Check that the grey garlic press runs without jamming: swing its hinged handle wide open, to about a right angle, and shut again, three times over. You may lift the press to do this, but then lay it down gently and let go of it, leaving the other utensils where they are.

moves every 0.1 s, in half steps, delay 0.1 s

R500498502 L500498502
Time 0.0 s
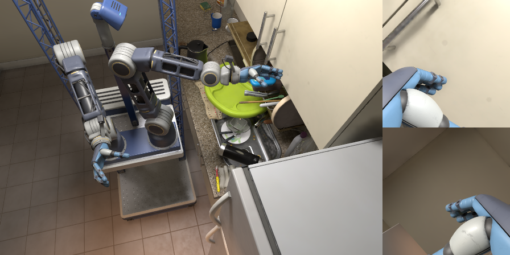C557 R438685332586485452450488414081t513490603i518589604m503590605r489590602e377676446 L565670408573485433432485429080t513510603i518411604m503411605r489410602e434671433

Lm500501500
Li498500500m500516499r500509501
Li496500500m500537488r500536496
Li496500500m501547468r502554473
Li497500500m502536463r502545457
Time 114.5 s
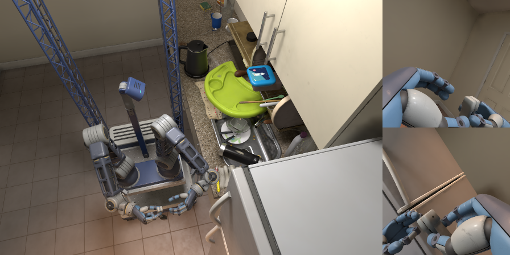C557 R459793329596500527526482405004t516528604i515550605m506538553r491536547e382766410 L473787334402510481483524596036t513485604i520436605m506436606r492466556e461766421

L500510502512488525500
R502498504502500500500 L500510504510490523500
R502498504502500500500 L500508504509492519500
R502500504504500500500 L500506502507494513500
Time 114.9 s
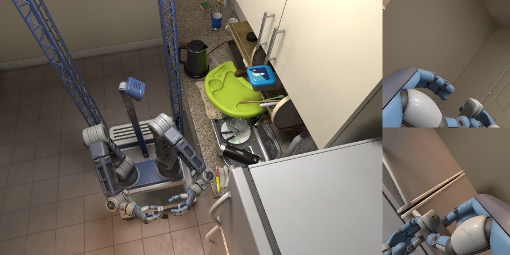C557 R459793329596499527526484405004t516528604i515550605m506538553r491536547e381766410 L473790334404494473472511595036t513485604i520436605m506436606r492466556e458766423

L500502502504496506500
hold
R500496502
hold
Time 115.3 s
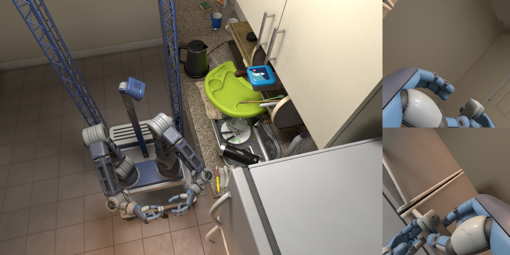C557 R460793329596498527526486404004t516528604i515550605m506538553r491536547e381766410 L473790334405490470469508595036t513485604i520436605m506436606r492466556e456766423

hold
Lt500503501i500496501m499504498
Lt500510502i498488502m499515489
Lt500519500i496480500m499526473
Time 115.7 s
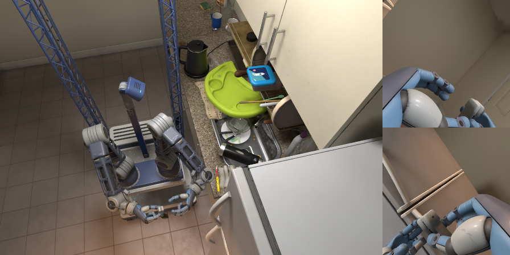C557 R460793329596498527526486404004t516528604i515550605m506538553r491536547e381766410 L473790334405490470469508595038t513487605i520434606m505438604r492466556e457766423

Lt500521498i494480497m500522465
Lt500516498i495487497m501512472
Lm501501485
Lm500501493
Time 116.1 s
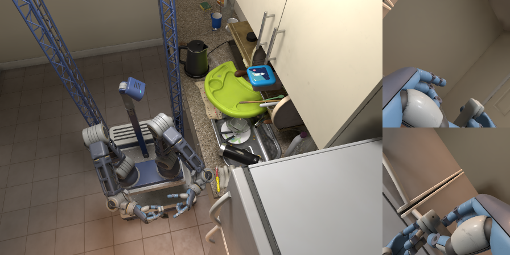C557 R460793329596498527526486404004t516528604i515550605m506538553r491536547e381766410 L473790334405490470469508595059t513509604i514412604m505463568r492466556e457766423

Li499500500m500500496
L498498502t500491501i499505501m500501497
L496496500500502500500t500484501i500511501
L492496499502502502500i500511501
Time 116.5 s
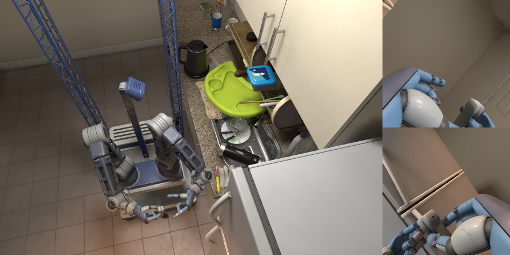C557 R460793329596498527526486404004t516528604i515550605m506538553r491536547e381766410 L473790334405490470470508595054t513505604i513414605m505463563r492466556e456766423

L488496499504502502500t500488500i500513500
L486496497504502502500t500487500i500513500
L486496495504502504500t500488500i500512500
L486496495504502504500t500495500i500511500
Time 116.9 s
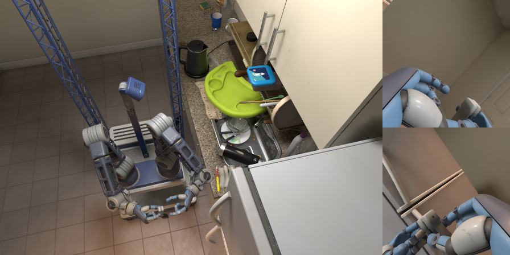C557 R460793329596498527526486404004t516528604i515550605m506538553r491536547e381766410 L471790333405489472471505596028t513488605i513431605m505464563r492466556e456766423

L486494497504502502500t500498500i500505500
L484494497506502502500t500499500i500504500
L482496497504502502500t500497500e488500497
L482496497502502502500t501492498i501510498m500500499r500500499e488500495
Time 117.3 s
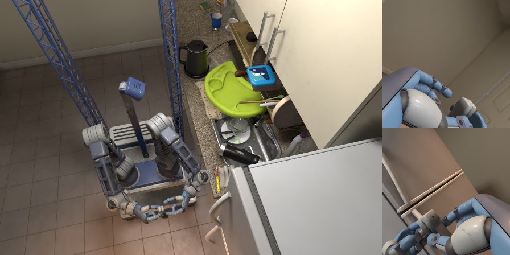C557 R460793329596498527526486404004t516528604i515550605m506538553r491536547e381766410 L467789331405488473473500596020t513484605i513438605m505464562r492466556e454766424

L486496497t500499500i500501500m500499500r500499500
L486496497t499500500m500500501r500499500
L486496499m500500501r500500501
L486496499
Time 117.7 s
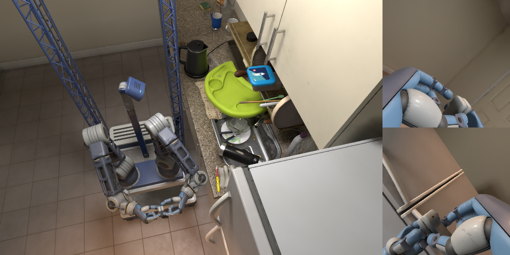C557 R460793329596498527526486404004t516528604i515550605m506538553r491536547e381766410 L464788330404487473473500596017t513481604i513441605m505463563r492466555e452766423

L488496499r500501500
L492496499
hold
L498498502
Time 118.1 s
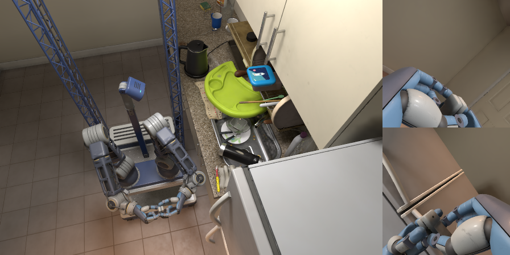C557 R460793329596498527526486404004t516528604i515550605m506538553r491536547e381766410 L462788330404487473473500596017t512482604i513440605m505463563r492466556e451766424

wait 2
Lt500495500i499505500
hold
Lt500495500i500505500
Lt500496500i500506500
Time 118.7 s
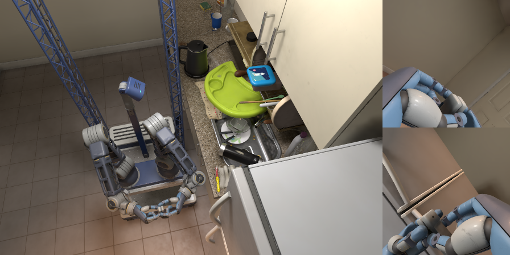C557 R460793329596498527526486404004t516528604i515550605m506538553r491536547e381766410 L462788330404487473473500596013t512478604i512443605m505463563r492467556e451766424

Lt500496500i501505500
Lt500501500i501506500
Lt502485495i503515494m500500498r500500499
Lt504470487i506529485m500500497r500500498
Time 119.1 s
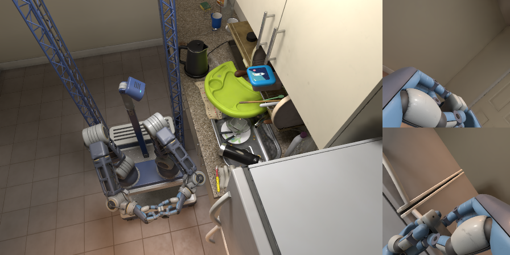C557 R460793329596498527526486404004t516528604i515551605m506538553r491536547e381766410 L462788330404487473473500596009t512477605i513447606m505463563r492467556e451766424

Lt506459476i508537474r500500497
Li508535476m500500497
Lt506460476i508535476m500500497r500500498
Lr500500498
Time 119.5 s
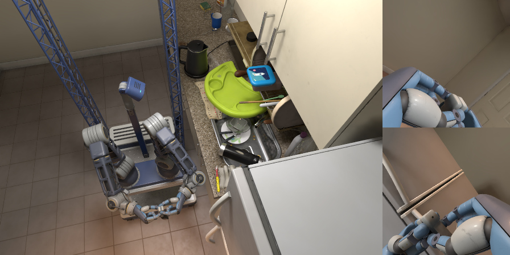C557 R460793329596498526526486404004t515528604i515550605m506538553r491536547e381766410 L462788330404487473473500596005t513474604i513450605m505463560r492467553e451766424

Lt506461477m500500497r500500498
hold
Li508536476m500500497r500500498
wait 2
Rt505535480i505470483 L498498504496502496500m500499498r500499498
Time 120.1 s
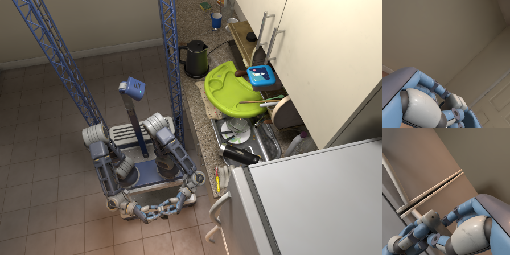C557 R460793329596498526526486404004t515528604i515550605m506538553r491536547e381766410 L462788330405487473473499596005t513474604i513450605m505463555r492466549e451766424

R500496504498498502500t505539475i506466478 L498496504491500491500
R500496502498498504500t506540474i507465477 L498496504487500489500
R500496502t507540474 L496496504487500489500
R500496502500500502500 L496496504489500489500r500499499
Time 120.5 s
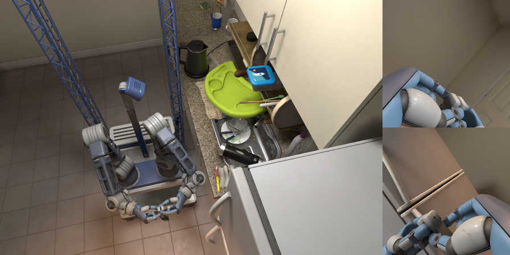C557 R460793329596500527526485405002t514530603i513549604m506538553r491536547e381766410 L462788330404491473473508596003t513472603i513450605m505462553r492466548e451766424

R500496504500500502500 L496498504491500491500
L498498504
L498498504498502498500
hold
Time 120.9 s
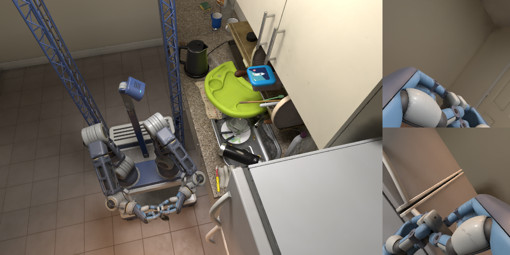C557 R459792329596501526526486405001t514530603i513549604m506538553r491536547e380766411 L462788330404495473473514595003t514471603i513450605m505462553r492465547e451766424

hold
Ri507466479m499498506r500499507 Lt504464479r500499500
Rm499499507r500499508
Rm499499507r500500508
Rm500499506r500500508
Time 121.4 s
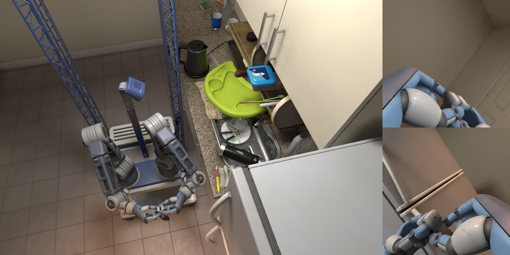C557 R459792329597501526526486405000t514530603i514549604m505536557r491535552e380766411 L462788330404495473473514595003t515471603i513450605m505462553r492464547e451766424

Rm500498505r500499507
Rm500498505r500499506
Rm500498505r500498505
hold
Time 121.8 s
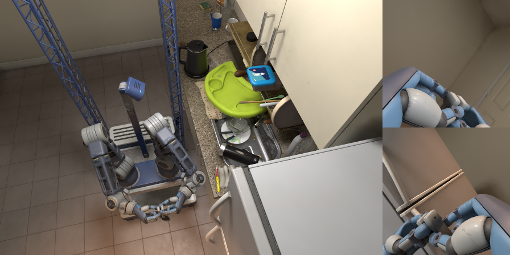C557 R459792329597501526526486405000t514530603i514549604m505535564r491534561e380766411 L462788330404495473473514595003t515471603i513450605m505462553r492464547e451766424

hold
Lt503465479i508536475m499502506r500502507
Lm499501507r500501508
Lm500501507r500500508
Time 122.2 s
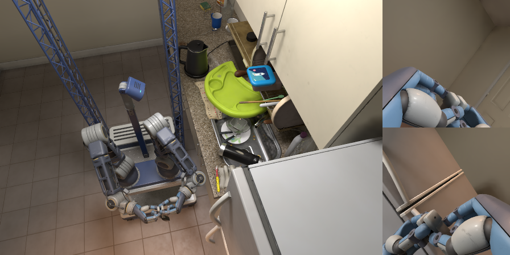C557 R459792329597501526526486405000t514530603i514549604m505533567r491533564e380766411 L462788330404495473473514595002t514471603i513450605m505464556r492465550e451766424

Lm500501506r500500508
Lm500502505r500501507
Lm500502505r500501506
Lm500502505r500502505
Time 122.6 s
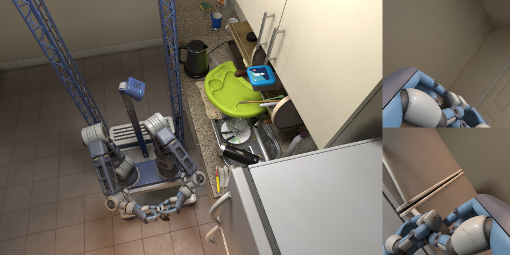C557 R459792329597501526526486405000t514530603i514549604m505533567r491533564e380766411 L462788330404495473473514595001t514471603i513450605m505465563r492466560e451766424

hold
hold
Rm500498505r500499505
hold
Rm500498505r500499505
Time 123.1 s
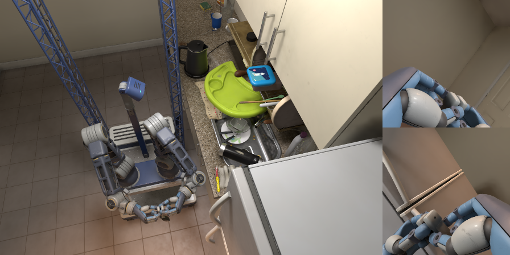C557 R459792329597501526526486405000t514530603i514549604m505533569r492532565e380766411 L462788330404495473473514595000t514471603i513450605m505467568r492467564e451766424

Rm500499505r500499505
Rm500499505r500499505
Rm500499505r500499505
Rm500500505r500500505
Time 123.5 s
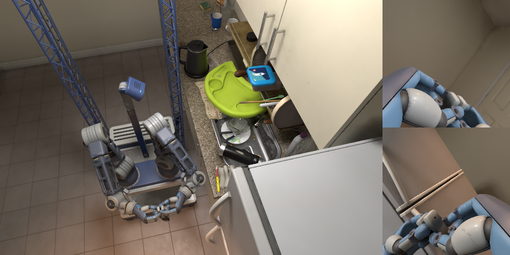C557 R459792329597501526526486405000t514530603i514549604m505531576r492531572e380766411 L462788330404495473473514595000t514471603i513450605m505467568r492467564e451766424

Rm500500506r500500505
Rm500501506r500500505
Rm499502507r500500505
Rm499503508r500501505
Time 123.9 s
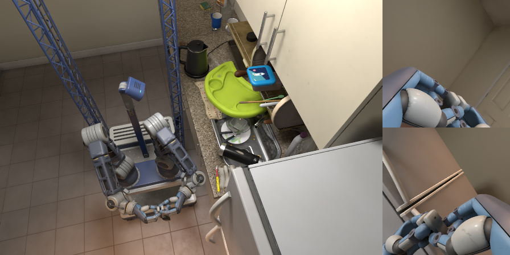C557 R460793329596501526526486405000t515530604i514549604m505529579r492531579e380766411 L462788330404495473473514595000t515471603i513450605m505467568r492467564e451766424

Rm499505509r500501505
R500496502m500507509r500501505 L500498502
R494496500m500508510r500502505 L506498504
R486496497 L512498507500500502500
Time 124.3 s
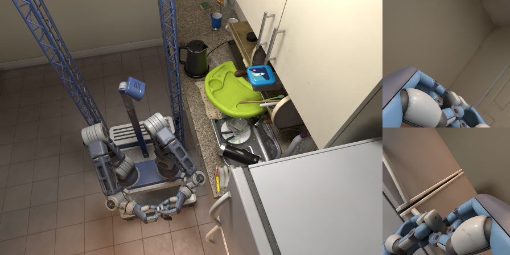C557 R460793329596501526526486405000t515530604i514549605m504529582r492531585e380766411 L462788330404495474473514595000t515471603i513450605m505467568r492467564e451766424

R480496495500500498500m501502506r499503505 L518498507500500504500
R474496494500500494500m502502506r499503505 L524498508498500504500
R470498492503500492500m502503506r499503506 L528498508498500506500
R471498490503502492500m501504507r498505506 L528496508498498506500
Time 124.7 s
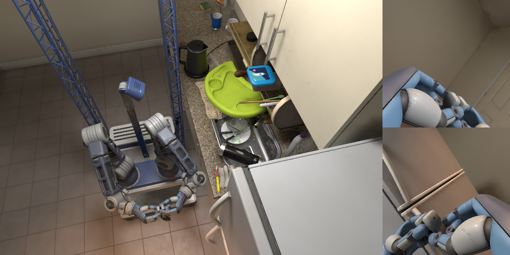C557 R458793329596501528528485405000t515529604i514551606m504529585r492531587e380766410 L462788331403494475474514596000t514471603i514450605m505467568r492467564e452766424

R474498492m500505507r499507507 L524496506498498506500
R480498493m499506507r500510508 L518496505
R492498495502502496500 L508498503
R502496500 L500500500500496500500
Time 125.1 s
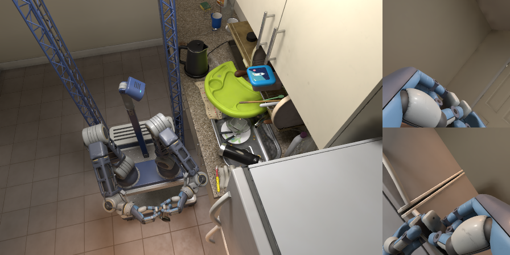C557 R457793329596499528528485405000t515530604i514551606m504530588r491532589e381766410 L464787331403490476475514596000t513471603i514450604m505467568r492467564e454766423

R502494502 L498500500
R498494500500502498500 L502500502m500501505r500501505
R498494500m501500497r500501502 L502500502
Rm501500496 L502500502500500500500m499500506r500501505
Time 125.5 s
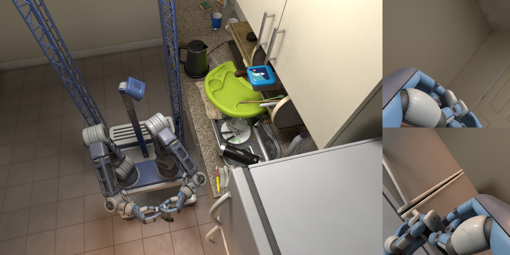C557 R458793329596498527527486405000t515530604i515551606m503531588r491533590e381766410 L462787331404491475473514595000t514467602i515457601m505468566r492468565e452766424

Rm502500495r500502503 Lm499499508r500501505
Rm502501499r499505506 Lm499498508r500501505
R494496500m502501503r498506507 L504500504m500497509r500500506
R482500497503500492500m501502506r498508508 L516496507497500508500
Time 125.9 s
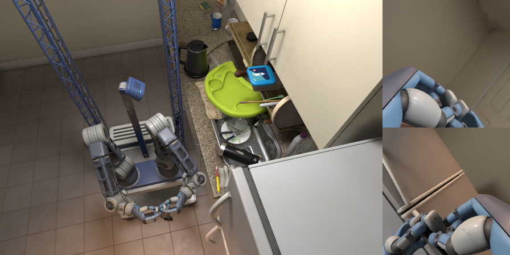C557 R458793329596498527527485405000t515530604i514550605m505530583r491531588e381766410 L462787330404491475474514595000t514467602i515456601m504469568r492470571e453766423

R466504492505500484500 L527490510497500516500
R453510487507500478500 L539486511495498520500
R447512484508500476500m498501502r499505504 L543484511493498522500
R449510485508502474500m498501503r499507505 L541482511492500526500
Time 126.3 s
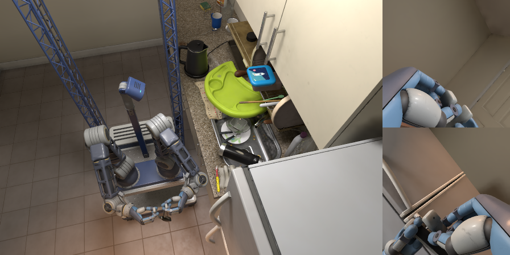C557 R454793328595490529528485405000t516530604i514551606m506530586r492531589e384766408 L465786331404484476474514596000t514468602i515456602m505469569r492470573e455766423

R449510487508502474500m498502503r499509505 L539484511492500528500
R447510486508500472500m499502504r500511506 L539486511492500530500
R445510484508500470500m500503504r500511506 L539486511492500530500
R447510486508500470500r500510507 L539486513492500530500
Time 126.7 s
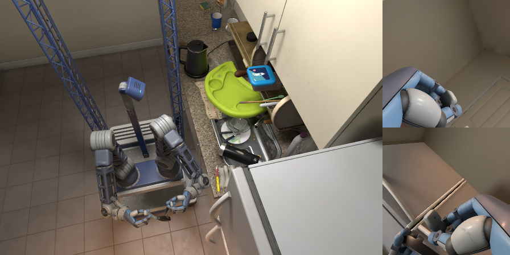C557 R446794326591471529526485405000t516530604i514551606m504530587r491534590e393766402 L470783333409465479473513595000t514468602i515456602m505469569r492470573e460766421

R447508486508500470500 L539486513492500532500
R447508488508500470500 L539486511492500532500m500500506r500499506
R451508489508500472500m501500498r500496500 L537488511492500528500
R455506489506500474500m501500497r501494499 L537490511494498526500m500499507r499498507
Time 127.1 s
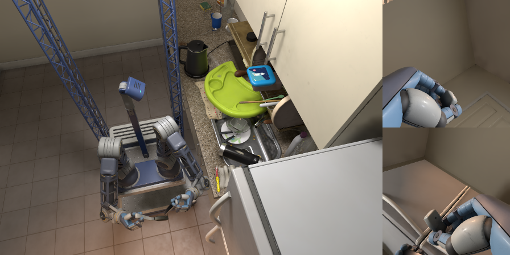C557 R438795324583452529525485404000t515530604i514552606m504531588r491536591e402768394 L475780334418446483473512595000t514468602i515456602m505469569r492471574e464766419

R457506489506500474500m501500496r501492498 L536490508494498526500m500497508r499495508
R459508489505502478500e498510466 L532490508493498522500m500496510r499493510
R462508491505502482500m500500499r500499500e480506473 L530490508495498518500m500494511r499491511
Rm500499501r499503501e485504481 L526492508497498512500
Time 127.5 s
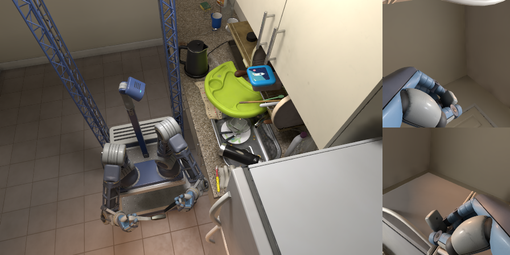C557 R432795322573437528524484404000t515531604i513551606m505531585r492529590e405771387 L479779335427433487472511595000t514468602i514455602m505470571r492472576e466767418

R480504495 L518496505
R494502498 L508500503
R504500500m499500501r500503500 L498502500498496502500m498499507r500498506
R506500502m499500502r500506502 L496502500r500497507
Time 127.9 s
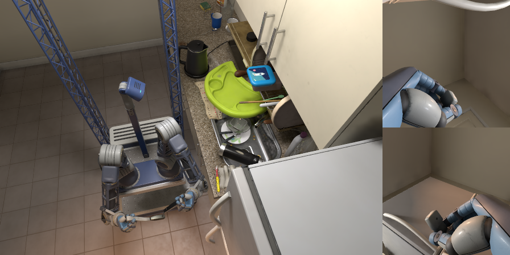C557 R431794322570434528523484404000t515531604i513551606m505530585r491531590e403771386 L480778335430430487472510595000t514468602i514455603m506470572r492471577e466767418

Rm499501504r500509503 Lm498497508r499496508
R504498504m500503506r498510505 Lm499495510r498492510
Rm500504507r497510507 Lm500493512r498489511
R506498504t504538475m500506508r498507507 L494498500m501492512
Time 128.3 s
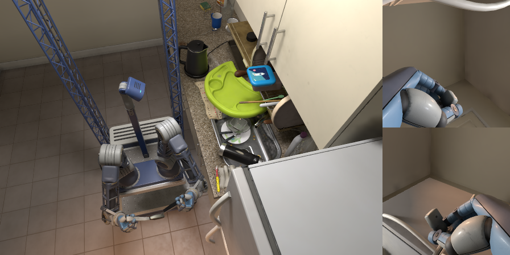C557 R431794322570434527522485404000t517531603i514551606m504529585r491535589e403770387 L480779335429430486471511595000t515469602i515456602m503471571r492473578e466767418

R520494507500500504500 L482502497500500500500
R535490512499500508500m501503501r500497502 L468506494500500494500
R547488517497498514500m502504501r500495501 L458508493501500490500
R555486520497496518500m502506505r500495501 L451508491503502486500
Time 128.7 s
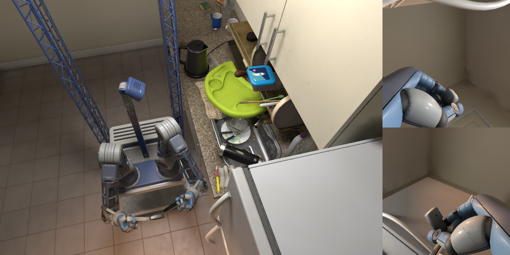C557 R432794322573437525520485403000t519532603i514549605m503528583r491533588e402770389 L479780335427433484469511594000t518468602i515456602m505471572r492471579e466767418

R557486522497496518500m500511512r501500504 L450508493505504482500
R555486522497496520500m499511512r501508508 L454506493505504480500
R555486520497498522500r500513511 L456506493503502480500m499498508r500497506
R555486522495498522500 L456506493503502480500m499497509r500497507
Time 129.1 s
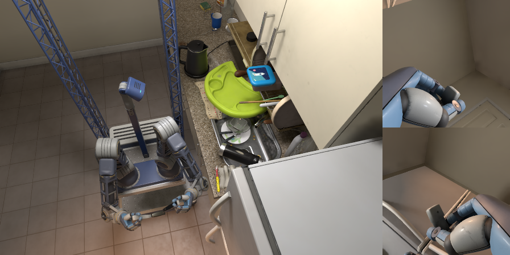C557 R439794323583451527522485404000t522533603i514548604m507527579r491525584e398768395 L475782334418446480469512594000t521467602i515456602m505471572r492471578e463767419

R557486522495498522500 L454506493505504480500m499495510r499496507
R559486522495498522500 L452508493505504478500m500492512r498493509
R559486522495498522500 L452510493505502478500r498490511
R559484522497500522500 L452510493505502480500r500489511
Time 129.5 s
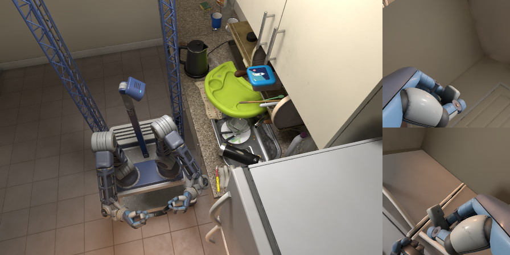C557 R446793325591470527524485404000t522534603i513548605m508528579r492525584e392766402 L470785332409464477471513595000t522467602i515457601m505473571r491473577e460766421

R557484522497500522500 L452508493503502480500
R557486522495500520500 L452508493503502480500
R555488520497500516500 L454506495503502482500
R551490519497500514500 L456504497503502484500
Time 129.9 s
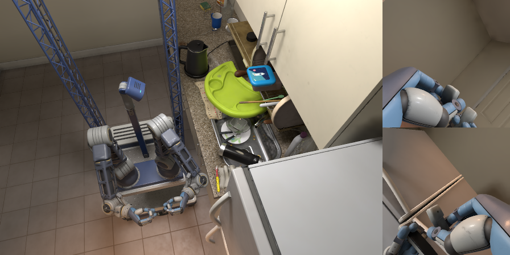C557 R454793327596490527525485404000t522533603i513548605m508528579r492526583e386766409 L465787331405483474472514595000t522466602i515457601m506472571r491473577e456766423

R547490517497500512500 L458504497503502488500
R543492515499500510500 L460504497503502490500
R535492514 L464502500500502496500m499497509r501496507
Lm498495510r501495508
